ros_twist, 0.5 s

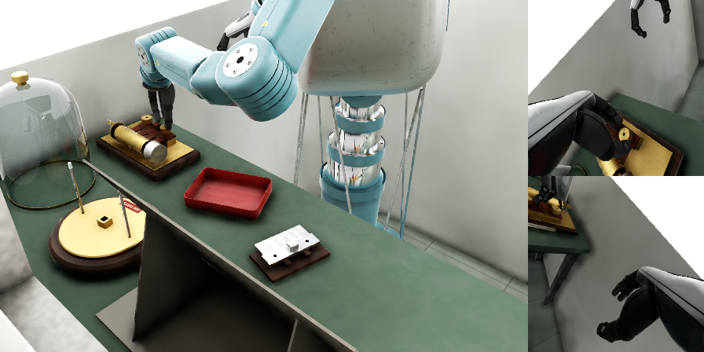R 323 -89 95, 0 0 -100, 100 0 0, 55, tips 15 12 124, 21 82 126, 4 82 125. L 410 228 84, 0 1 -100, -62 79 1, 32, tips 15 -23 124, 24 -70 125, 6 -70 125. Base. Camera -24 1139 617, 19 -80 -57, -98 -22 -1

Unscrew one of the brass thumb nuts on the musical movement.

right_twist: {linear: {x: 0.000, y: 0.000, z: 0.000}, angular: {x: 0.00, y: 0.00, z: 0.00}}
right_gripper: {position: 0.055}
right_thumb: {thumb_x: 0.000, thumb_y: 0.000, thumb_z: 0.000}
right_index: {index_x: 0.000, index_y: 0.000, index_z: 0.000}
right_middle: {middle_x: 0.000, middle_y: 0.000, middle_z: 0.000}
left_twist: {linear: {x: 0.000, y: -0.001, z: -0.002}, angular: {x: 0.00, y: 0.00, z: -1.89}}
left_gripper: {position: 0.032}
left_thumb: {thumb_x: 0.000, thumb_y: 0.000, thumb_z: 0.000}
left_index: {index_x: 0.000, index_y: 0.000, index_z: 0.000}
left_middle: {middle_x: 0.000, middle_y: 0.000, middle_z: 0.000}
cmd_vel: {linear: {x: 0.000, y: 0.000}, angular: {z: 0.000}}
